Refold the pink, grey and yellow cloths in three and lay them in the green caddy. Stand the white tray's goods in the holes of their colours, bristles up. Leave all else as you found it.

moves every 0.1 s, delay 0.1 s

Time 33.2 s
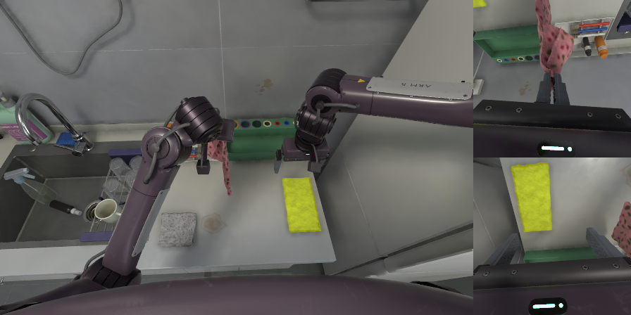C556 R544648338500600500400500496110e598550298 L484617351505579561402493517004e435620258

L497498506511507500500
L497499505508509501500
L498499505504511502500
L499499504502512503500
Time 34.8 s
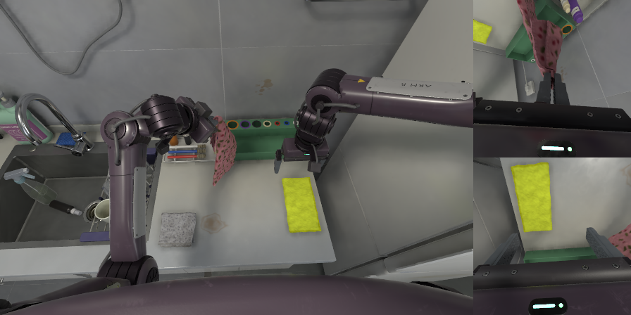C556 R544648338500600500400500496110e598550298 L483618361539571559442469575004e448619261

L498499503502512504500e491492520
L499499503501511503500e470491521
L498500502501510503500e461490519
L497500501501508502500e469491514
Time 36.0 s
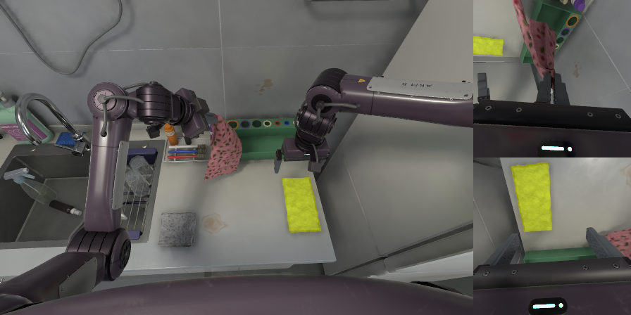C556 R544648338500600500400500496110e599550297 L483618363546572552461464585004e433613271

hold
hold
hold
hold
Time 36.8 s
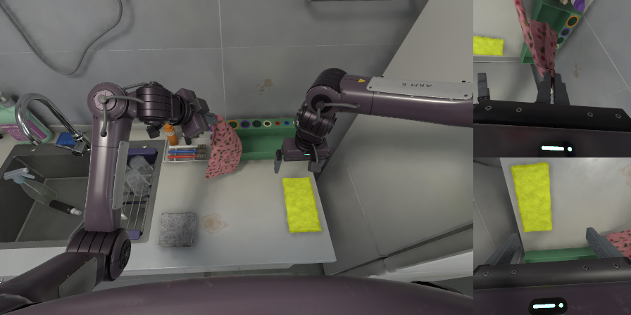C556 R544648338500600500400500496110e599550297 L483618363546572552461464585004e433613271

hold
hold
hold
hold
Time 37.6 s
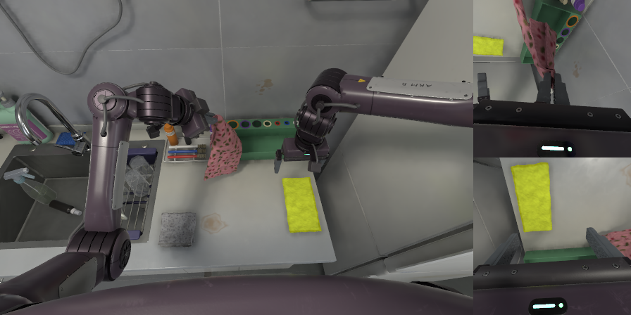C556 R544648338500600500400500496110e599550297 L483618363546572552461464585004e433613271

hold
hold
hold
hold
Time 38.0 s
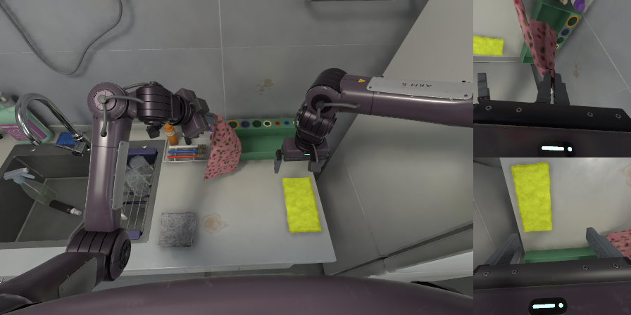C556 R544648338500600500400500496110e599550297 L483618363546572552461464585004e433613271

hold
hold
hold
hold
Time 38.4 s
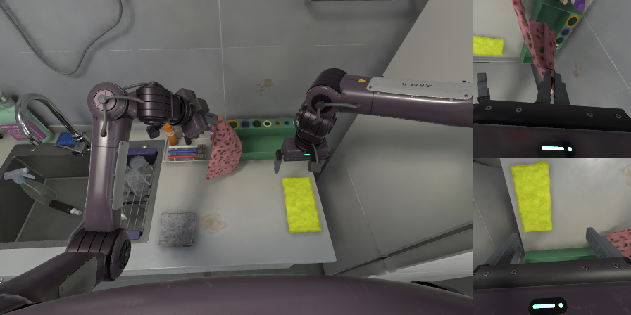C556 R544648338500600500400500496110e599550297 L483618363546572552461464585004e433613271

hold
hold
hold
hold
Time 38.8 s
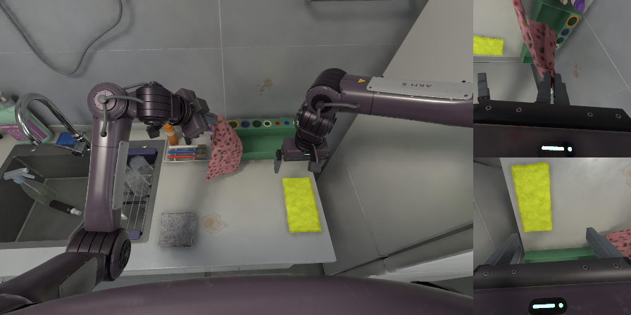C556 R544648338500600500400500496110e599550297 L483618363546572552461464585004e433613271

hold
hold
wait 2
L500503496e496500497
L502507492e491501495
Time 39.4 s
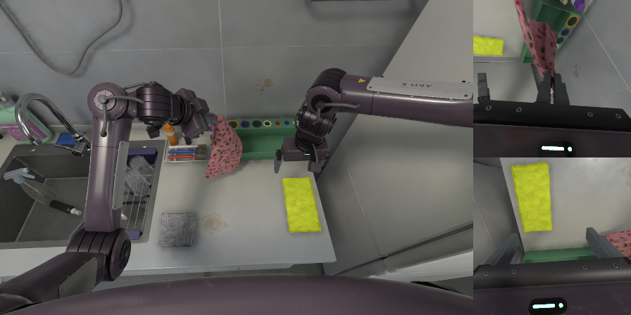C556 R544648338500600500400500496110e599550297 L483619363546572552461464585004e433614270

L502510489499501501500e487501494
L503512487499501502500e485500494
L504515486499501502500e483500493
L505518484498502501500e483500492
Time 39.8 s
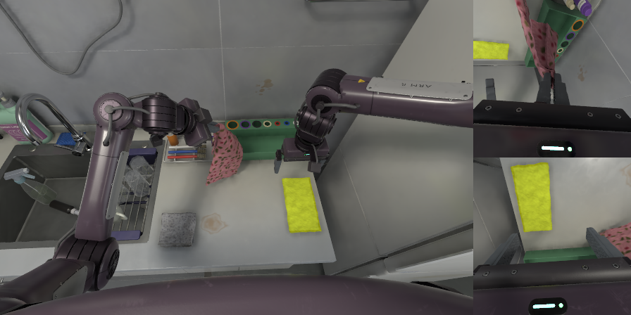C556 R544648338500600500400500496110e599550298 L485626357545575549464465586004e426614267

L505518484498502501500e485499493
L505518484498501502500e490501492
L505518484498501502500
L505518483497500502500
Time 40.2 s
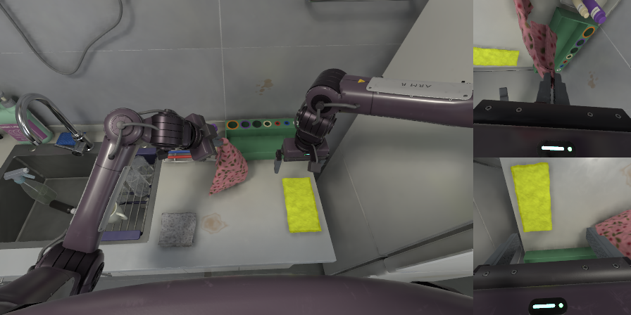C556 R544648338500600500400500496110e599550298 L487633351544577546466466588004e421615262

L504518484497500501500
L505519484497500501500
L504519485497500502500
L504518485497500502500
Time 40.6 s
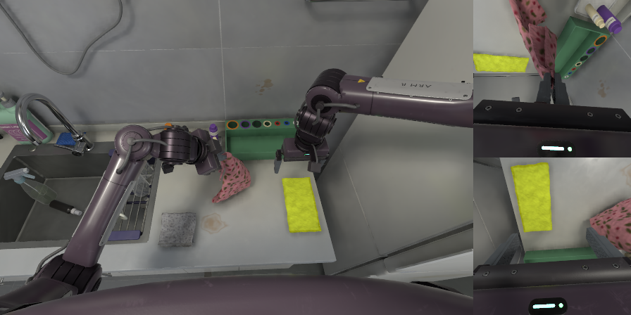C556 R544648338500600500400500496110e599550298 L489642345541580543466470589004e421617257

L505518484497500502500
L505518484497500502500
L504519484497500502500
L504519484497500502500
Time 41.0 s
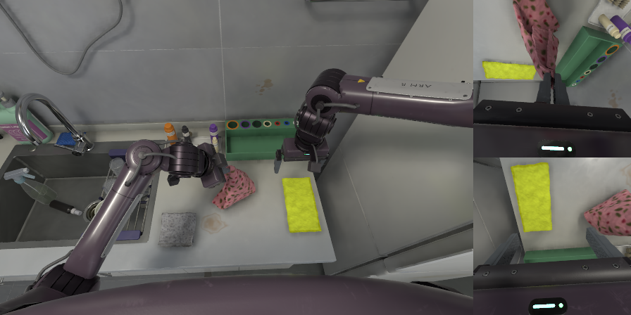C556 R544648338500600500400500496110e599550298 L492652337538584538467474591004e421619253

L505518484498500502500
L505518484498501502500
L504518485497500501500
L504518484497500501500
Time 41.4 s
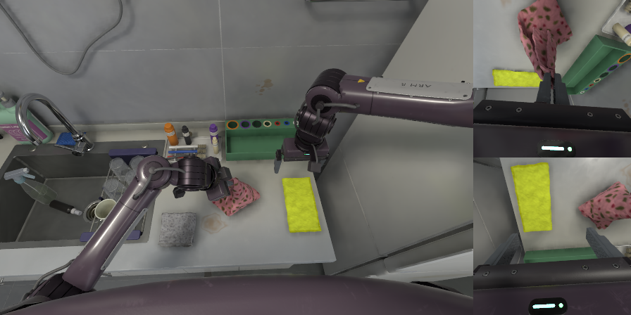C556 R544648338500600500400500496110e599550298 L494659332536586535468476592004e420619249

L505518484497500502500
L505518484497500502500e503502493
L505518483497500502500e507504491
L505517483496500502500e507504492
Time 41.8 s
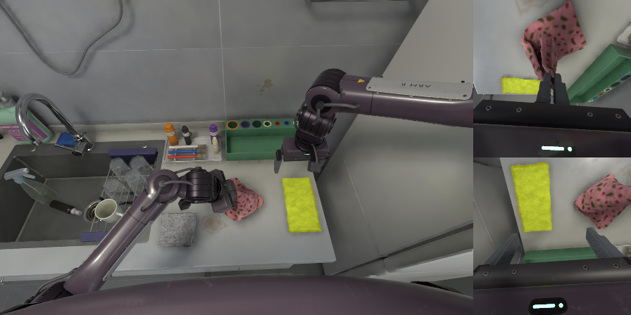C556 R544648338500600500400500496110e599550298 L496668325534589531469480593004e420620245

L505517482496500503500
L505517483496500503500
L504517483496500503500
L505517482495500502500
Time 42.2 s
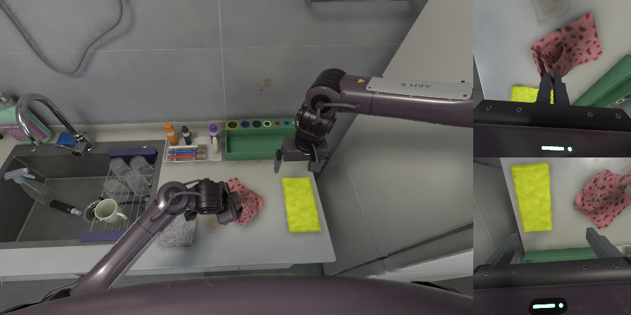C556 R544648338500600500400500496110e598550298 L499676317529593524470485594004e422621243

L505517482495499502500
L505516482496499503500
L505516482496500503500
L505516482496500503500
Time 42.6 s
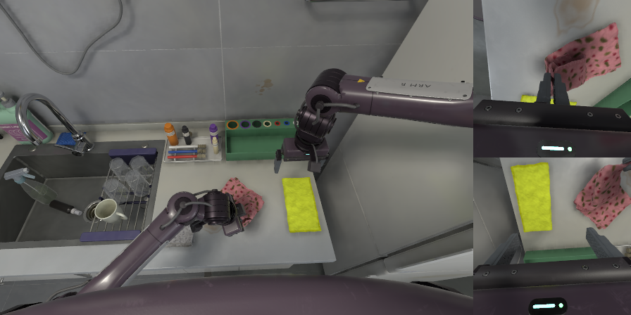C556 R544648338500600500400500496110e598550298 L501684309525595518469490595004e423622242

L505516482495500503500
L505516481495500503500
L504515483496500502500
L504513485497500502500
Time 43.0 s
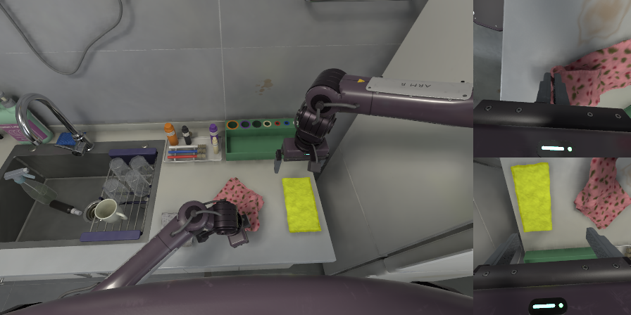C556 R544648338500600500400500496110e598550298 L503691302521597511470495595004e426622241

L503510487497500502500
L502507490498500501500
hold
L499501498
